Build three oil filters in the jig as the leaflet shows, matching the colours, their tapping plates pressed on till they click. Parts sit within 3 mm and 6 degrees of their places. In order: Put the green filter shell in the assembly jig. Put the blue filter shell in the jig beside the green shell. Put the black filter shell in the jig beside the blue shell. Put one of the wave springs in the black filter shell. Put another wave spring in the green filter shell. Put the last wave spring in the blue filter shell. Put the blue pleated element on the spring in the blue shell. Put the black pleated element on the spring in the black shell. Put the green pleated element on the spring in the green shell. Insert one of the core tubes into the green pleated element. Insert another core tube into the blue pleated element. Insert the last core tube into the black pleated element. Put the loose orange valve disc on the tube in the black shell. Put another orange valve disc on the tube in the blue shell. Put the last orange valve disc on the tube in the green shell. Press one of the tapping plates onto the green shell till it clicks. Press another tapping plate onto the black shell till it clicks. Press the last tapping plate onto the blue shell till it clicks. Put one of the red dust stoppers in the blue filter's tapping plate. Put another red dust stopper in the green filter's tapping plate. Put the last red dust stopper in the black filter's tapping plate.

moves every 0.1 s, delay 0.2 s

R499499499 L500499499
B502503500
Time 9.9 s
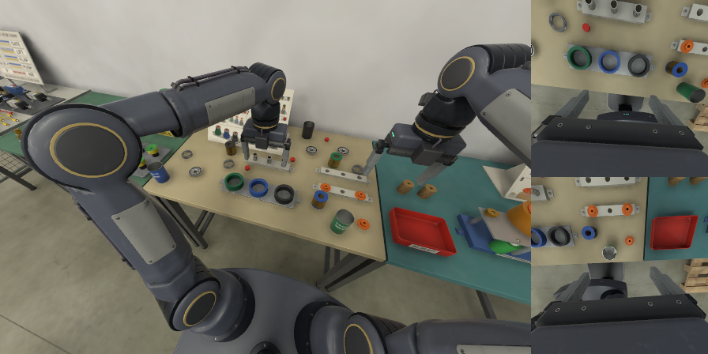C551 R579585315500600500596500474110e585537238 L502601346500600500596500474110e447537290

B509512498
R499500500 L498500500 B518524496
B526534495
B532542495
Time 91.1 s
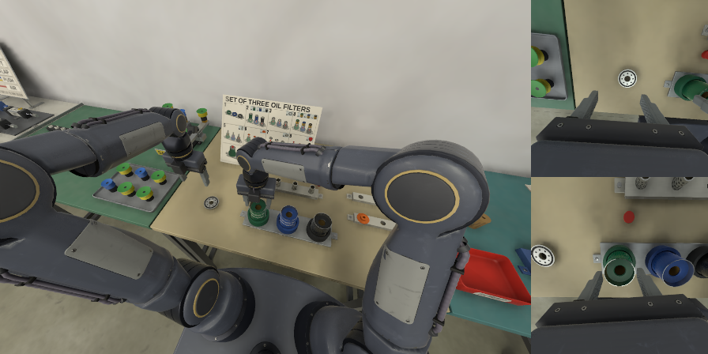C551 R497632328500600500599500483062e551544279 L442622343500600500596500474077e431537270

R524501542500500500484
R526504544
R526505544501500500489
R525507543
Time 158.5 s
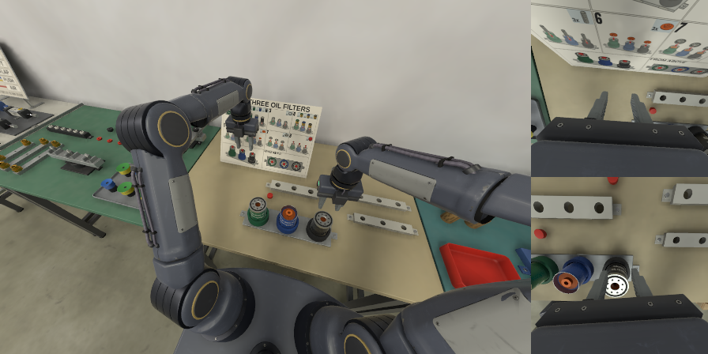C551 R556629325500600500599500483049e581540260 L482622385500600500596500473041e453549313

R526512549501500499509
R526512550
R526512548501500500509
R527512550
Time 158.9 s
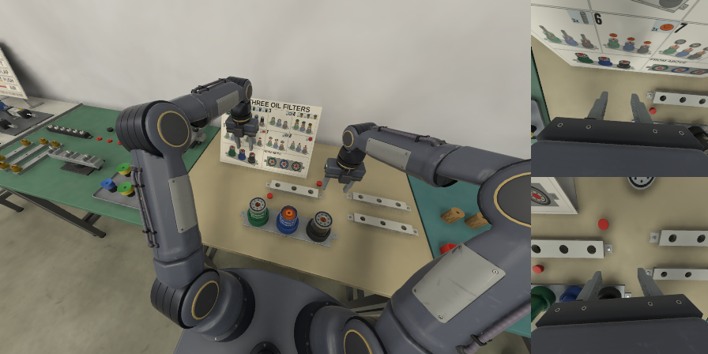C551 R568635349500600499599500483067e582548277 L482622385500600500596500473041e453549313

R526512550
R526513550
R524514546
R520517537
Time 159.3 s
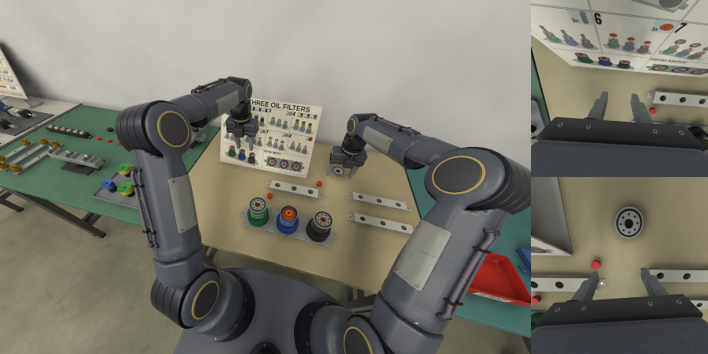C551 R580640370499600500599500483076e582562294 L482622385500600500596500473041e453549313

R513516526501500499503
R507510514
hold
hold
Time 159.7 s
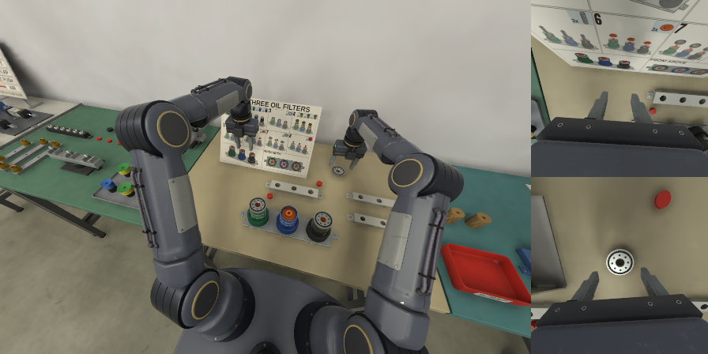C551 R586647381500600500599500483076e581575304 L482622385500600500596500473041e453549313

hold
hold
hold
R499511498
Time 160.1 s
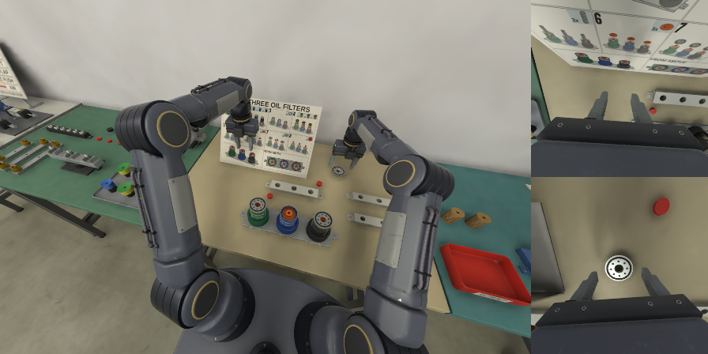C551 R586647382500600500599500483079e581575304 L482622385500600500596500473041e453549313

R499521497
R500521498
R500513499
R499507499
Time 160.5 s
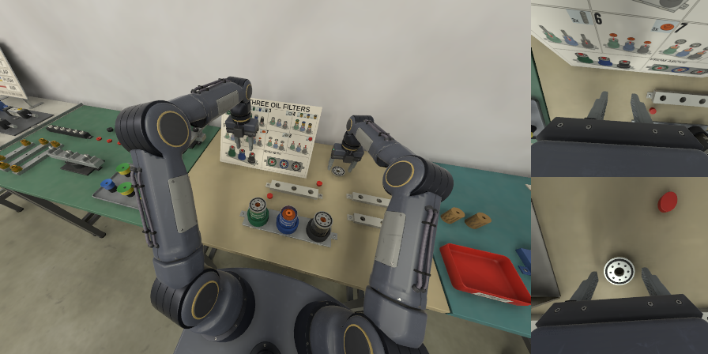C551 R586654381500600500599500483079e582577305 L482622385500600500596500474041e453549313

hold
hold
R500499499500500500469
hold
hold
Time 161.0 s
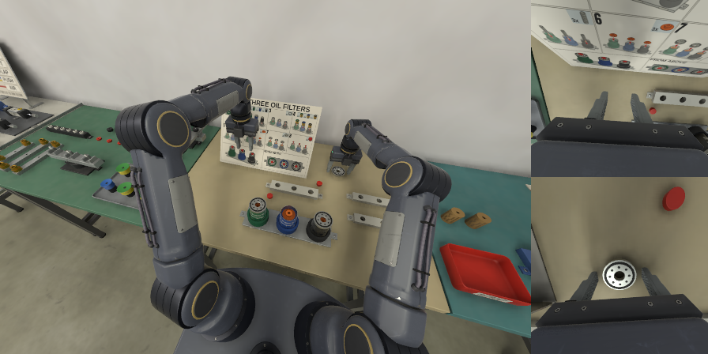C551 R586655382500600500599500483079e582577305 L482622385500600500596500473041e453549313

hold
hold
hold
R499497498
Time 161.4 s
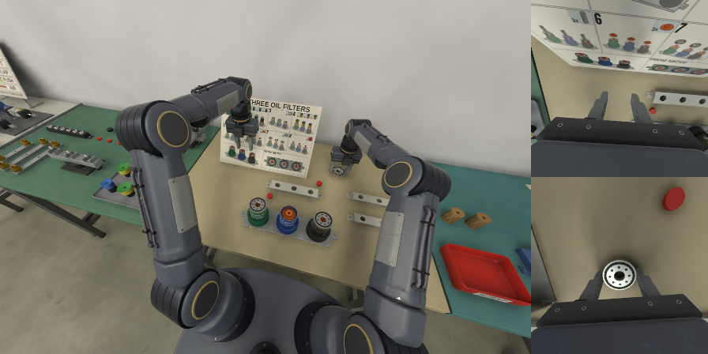C551 R586655381500600500599500483059e582577305 L482622385500600500596500474041e453549313

R497487496
R492475491
R481469481
R471470470
R465476463
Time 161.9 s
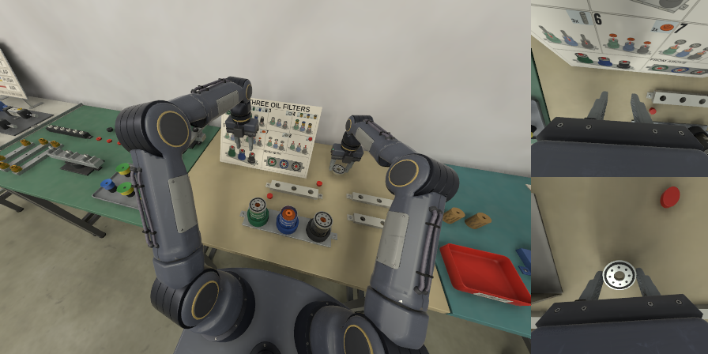C551 R580646376501600501599500483059e581570301 L482622385500600500596500474041e453549313

R462482460e497468472
R460486459e496472473
R460487459
R460487459
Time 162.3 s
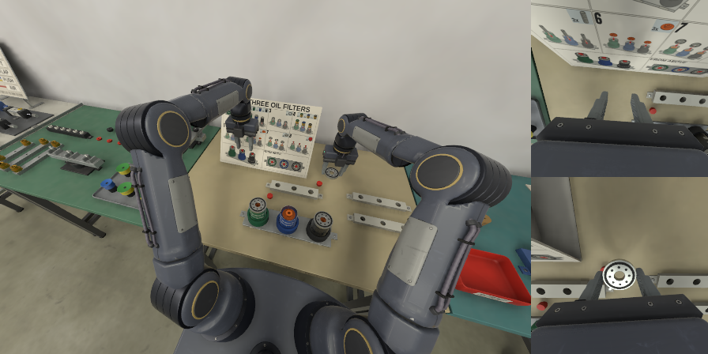C551 R564639360501600501599499483059e579555288 L482622385500600500596500473041e453549313

R461487459
R460487459
R460488459
R460488459
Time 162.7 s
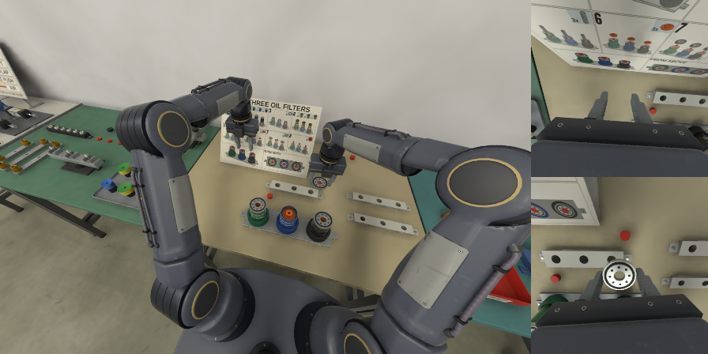C551 R547634343501600501599499483059e575546277 L482622385500600500596500474041e453549313

R459488459
R460488460
R461490460
R468495466
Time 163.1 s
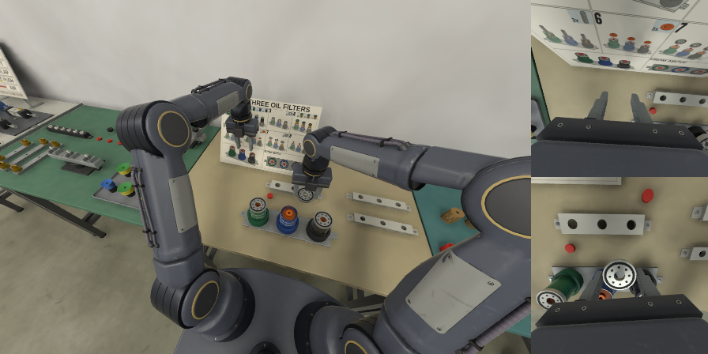C551 R530629327501600501599499483059e571540268 L482622385500600500596500474041e453549313

R477500475
R487501486
hold
R500499499
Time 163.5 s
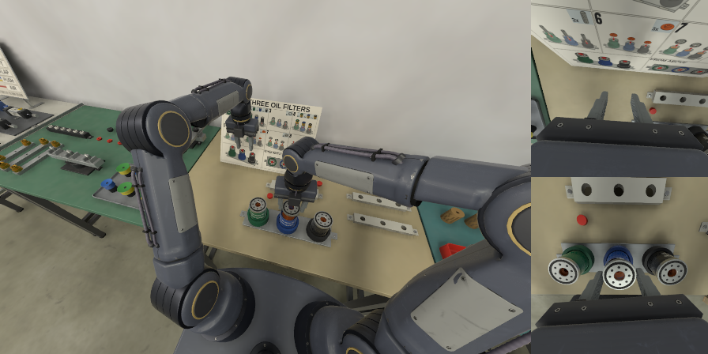C551 R522629318501600500599499483059e568538264 L482622385500600500596500474041e454549313

hold
R500500499
R500505500
R500510500
R501511500
